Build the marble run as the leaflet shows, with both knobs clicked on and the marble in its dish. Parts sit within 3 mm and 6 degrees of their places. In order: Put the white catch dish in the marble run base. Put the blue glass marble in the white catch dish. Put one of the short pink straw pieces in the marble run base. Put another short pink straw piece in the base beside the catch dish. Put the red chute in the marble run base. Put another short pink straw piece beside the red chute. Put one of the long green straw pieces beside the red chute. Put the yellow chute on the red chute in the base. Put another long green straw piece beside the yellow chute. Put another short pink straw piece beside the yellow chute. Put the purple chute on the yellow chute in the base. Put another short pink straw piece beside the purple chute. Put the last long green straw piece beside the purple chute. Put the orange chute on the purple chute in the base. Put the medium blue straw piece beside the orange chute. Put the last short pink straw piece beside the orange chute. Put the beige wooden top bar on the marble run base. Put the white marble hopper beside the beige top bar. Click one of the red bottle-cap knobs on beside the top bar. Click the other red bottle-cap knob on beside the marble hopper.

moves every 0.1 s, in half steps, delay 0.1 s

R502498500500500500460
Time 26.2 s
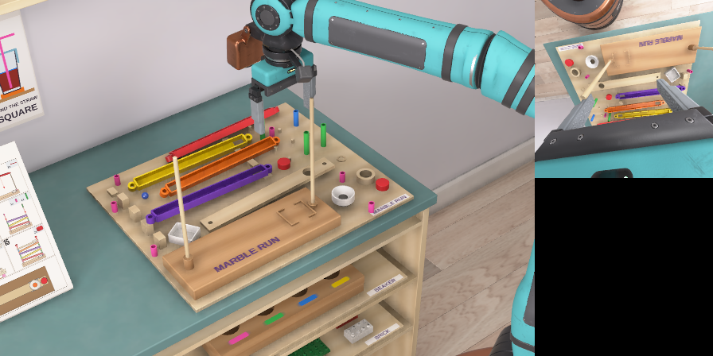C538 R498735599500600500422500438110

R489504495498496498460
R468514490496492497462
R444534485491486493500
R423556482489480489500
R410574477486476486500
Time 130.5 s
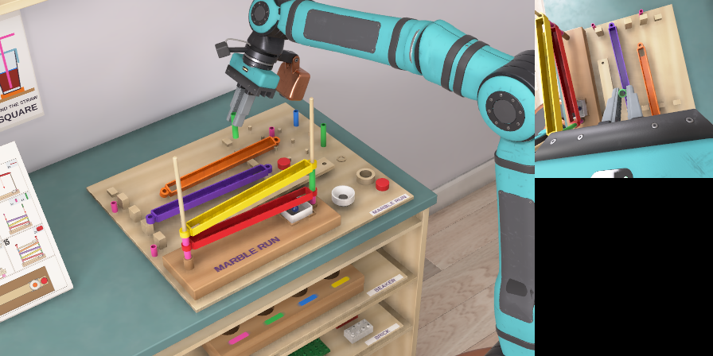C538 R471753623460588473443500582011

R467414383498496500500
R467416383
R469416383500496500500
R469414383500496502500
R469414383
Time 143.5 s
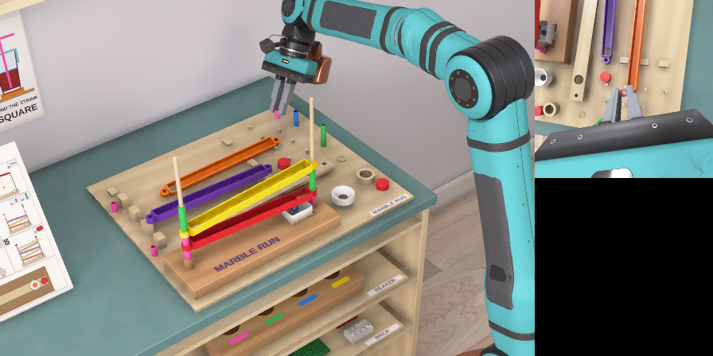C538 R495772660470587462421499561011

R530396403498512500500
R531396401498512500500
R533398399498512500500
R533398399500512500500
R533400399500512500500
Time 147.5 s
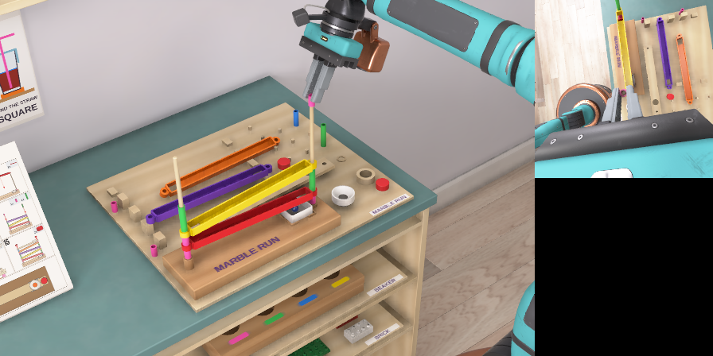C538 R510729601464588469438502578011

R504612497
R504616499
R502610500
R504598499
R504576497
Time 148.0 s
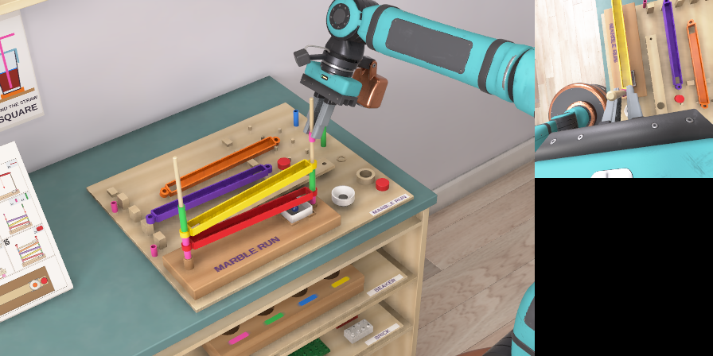C538 R510751601463588469438502578011

R504552497
R502528500
R502512500
hold
hold
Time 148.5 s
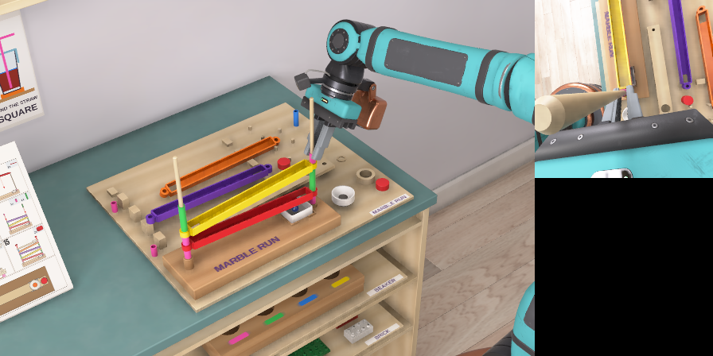C538 R510760601463588470438501578011

hold
R502500500500500500515
hold
hold
R502498498
R506486501
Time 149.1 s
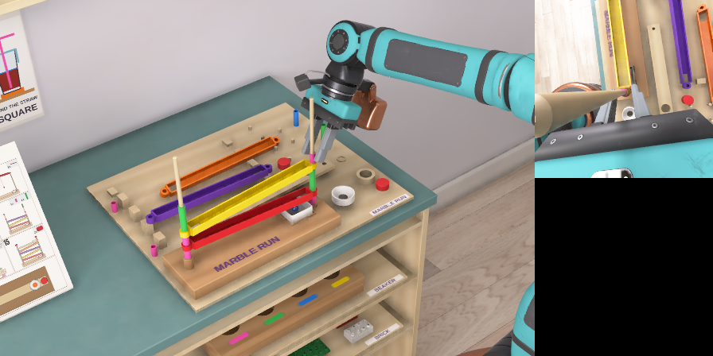C538 R510760601464588469438501578026

R513466508
R519448522
R521436534502500500500
R505440550503500496500
R478450563507500491500
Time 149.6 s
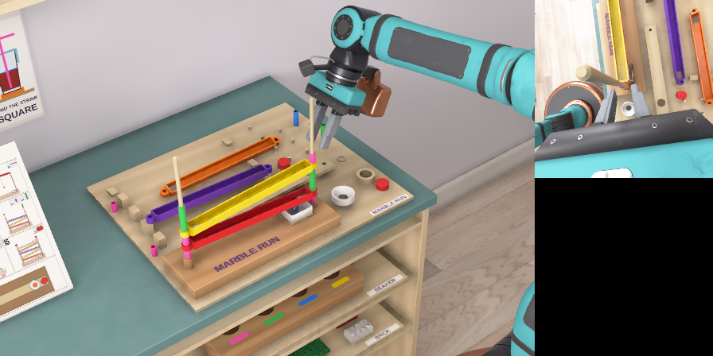C538 R513751606464588470438501578026

R451470569510502487500
R428490564514502484500
R413516544516502484516
R401540517516502482500
R397560495516502482500
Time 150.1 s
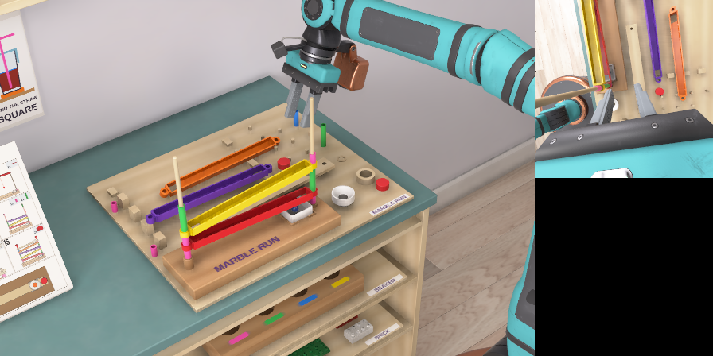C538 R500751617473594478439501579042

R395570483516502482500
R394576480518502482500
R394576480518502482500
R393578484516502482500
R392578490516502484500
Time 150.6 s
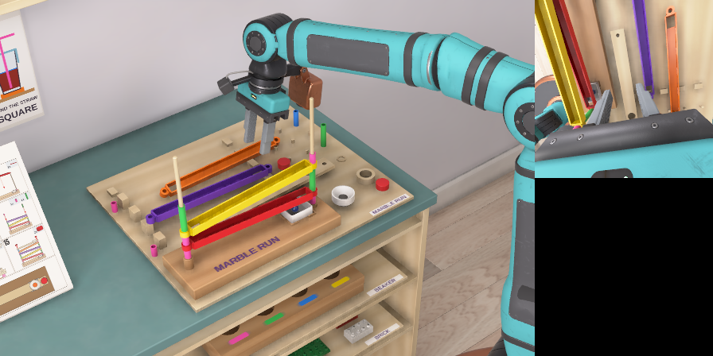C538 R481764614485598488440501580042

R393576496516502484500
R395574500516502484500
R407564502514502484500
R426552504511502489500
R450534505507502493500
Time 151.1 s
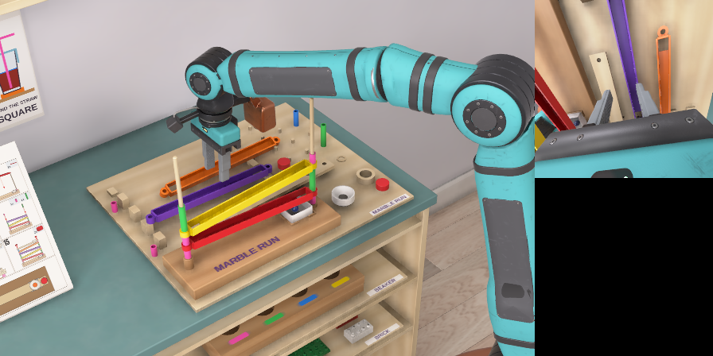C538 R461779614497600498441500581042

hold
R490506501502500498500
hold
hold
hold
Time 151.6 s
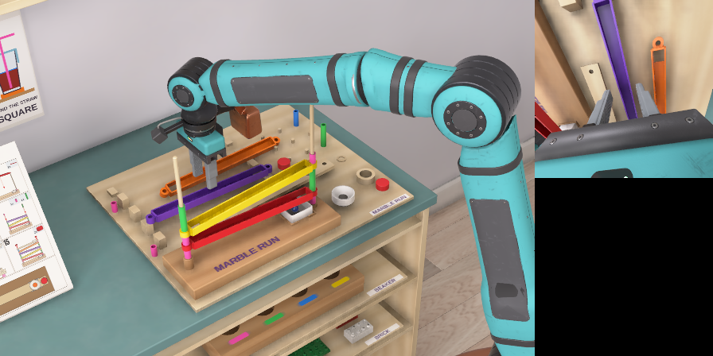C538 R455782614500600500441500581042

hold
hold
hold
hold
R504496501
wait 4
R504514499
R504530501
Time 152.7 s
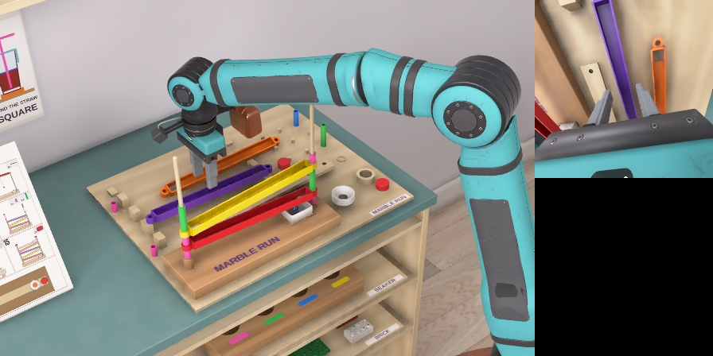C538 R456782614500600500441500581042

R504542501
R502542502
R502538500
R504532499
R504522499
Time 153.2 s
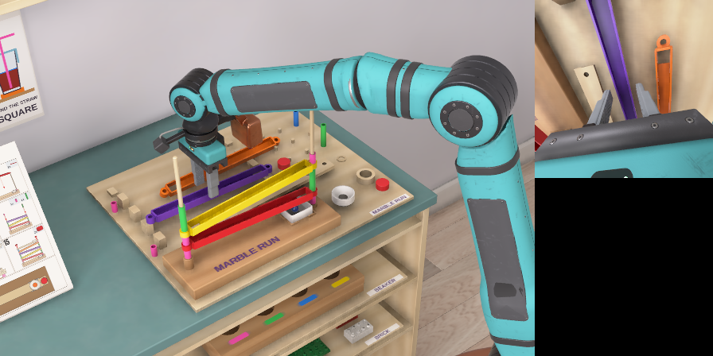C538 R456790615500600500441500581042

hold
R502502500
hold
R502498500500500500476
hold
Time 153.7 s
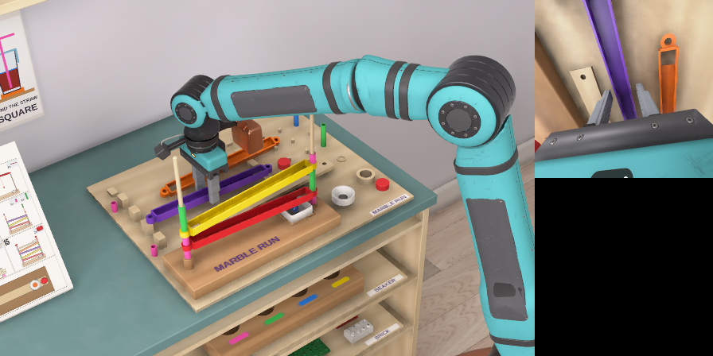C538 R456792615500600500441500581042

hold
hold
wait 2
R502472498500500500490
R505446495
R514414480
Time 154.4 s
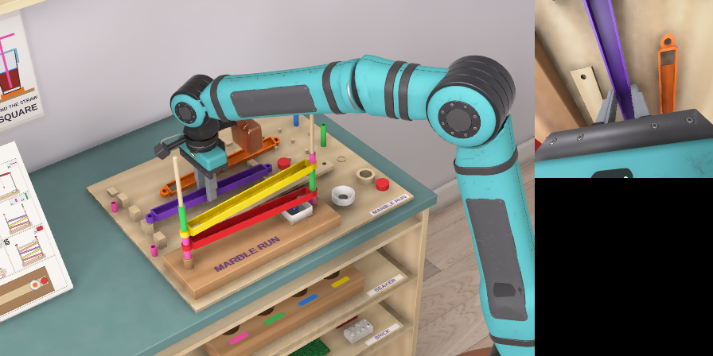C538 R456790615500600500441500581025

R524392465
R532376449
R537368441498502500500
R540366438
R542366436498502500500
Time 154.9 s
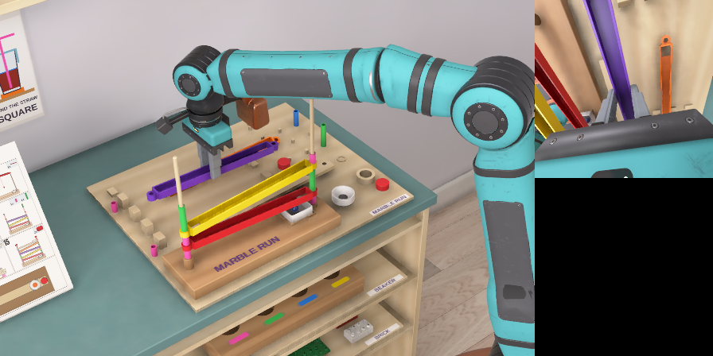C538 R461767606500600500442500581025

R542364436
R542364434
R542364436500502500500
R542364436
R542366436
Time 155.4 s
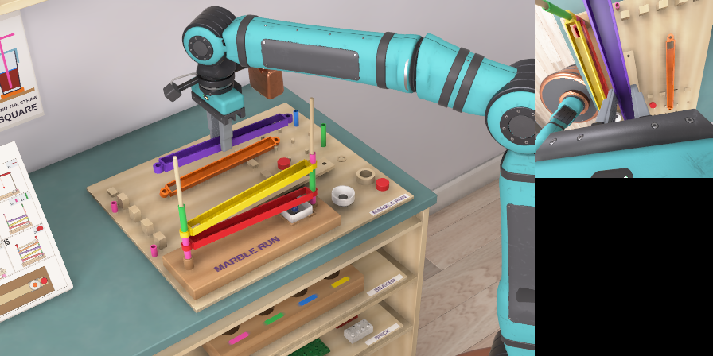C538 R468744594500600501443499582025

R540370438
R533390447
R527414460
R519446475
R511472489498502500500
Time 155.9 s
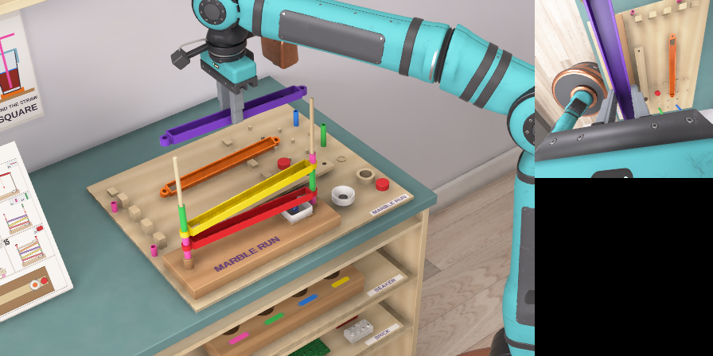C538 R474721584500600501443499582025

hold
hold
R502498498500500500500
hold
hold
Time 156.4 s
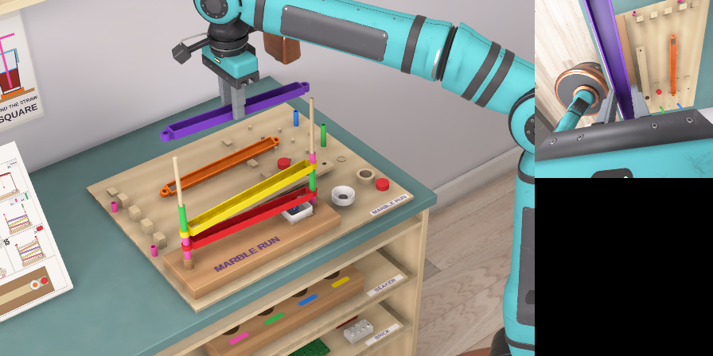C538 R475720583500600500444500583025

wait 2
R511498492
R516500486
R521500479
R521502477
R518506484
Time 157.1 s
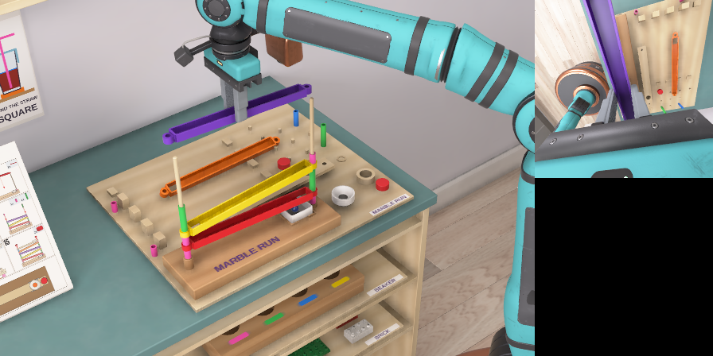C538 R476720581500600500443500583025

R511512491
R508518497
R504520499
R504520499
R504520499
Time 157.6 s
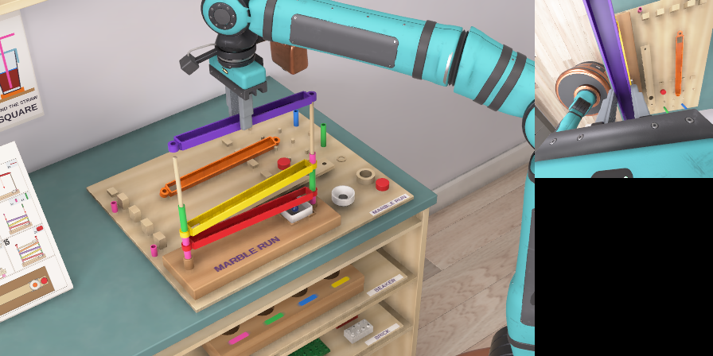C538 R478724579500600500443500582025

R502522500
R502524500
R502536500
R504552499
R504576499
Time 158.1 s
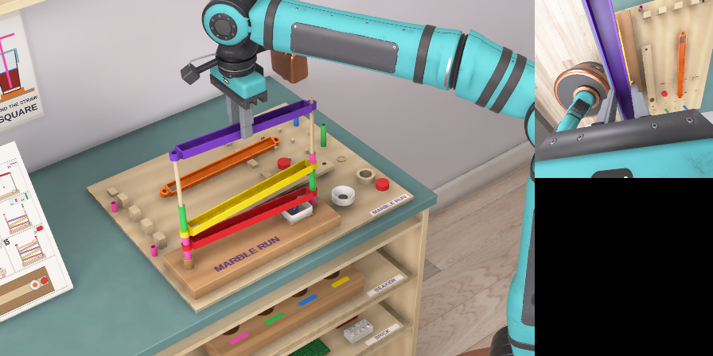C538 R478730579500600500443500582025

R504596499
R502606500
R502604500
R502582500
R504556499
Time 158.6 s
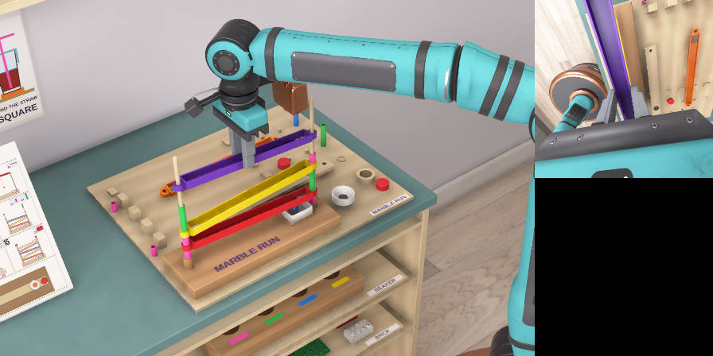C538 R478748579500600500443500582025

R504530499
hold
hold
hold
hold
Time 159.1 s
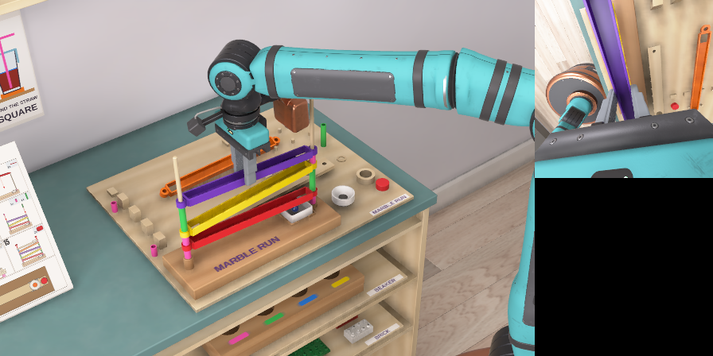C538 R478754579500600500443500582025

R502498500500500500515
hold
hold
hold
R502486500
R500466502
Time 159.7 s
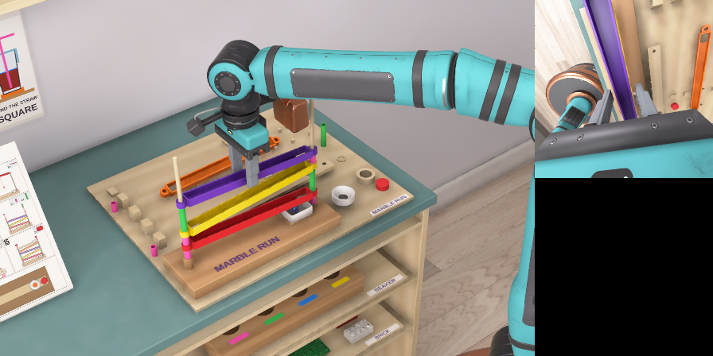C538 R478754579500600500443500582040

R491452511499498504500
R477450527497494506500
R459462542493490509500
R442478552491486511500
R429504544488482514488
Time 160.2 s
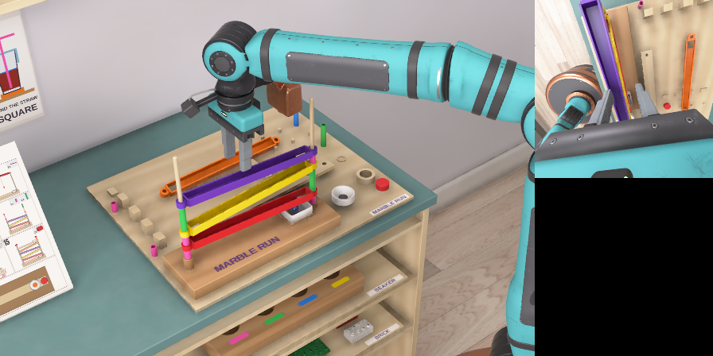C538 R473747584496600497440500580040

R422532522488482516500
R419560498486480518500
R419580480486480518500
R418592472484480518500
R417598468484480516500
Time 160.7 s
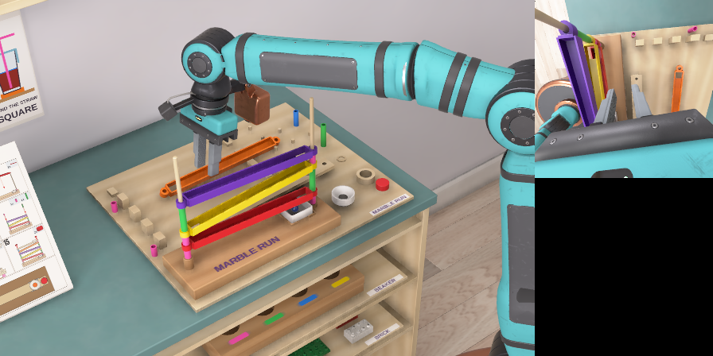C538 R458756586488599488431500572028

R415600467484480516500
R415600465482480516500
R417600465482480516500
R421596466482482514500
R429580469485484512500
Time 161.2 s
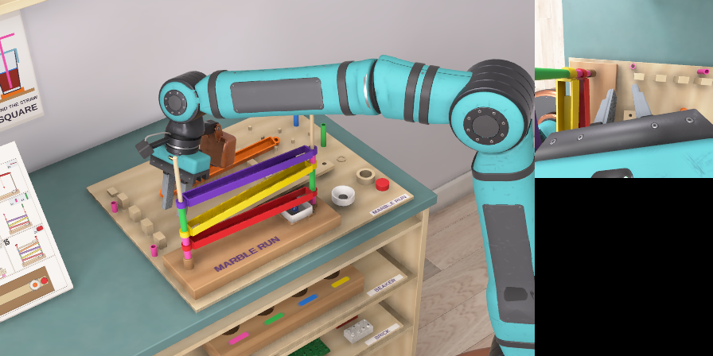C538 R441776580480595475421500562028

R439558478487486510500
R456532486491490507500
R475514491
hold
hold
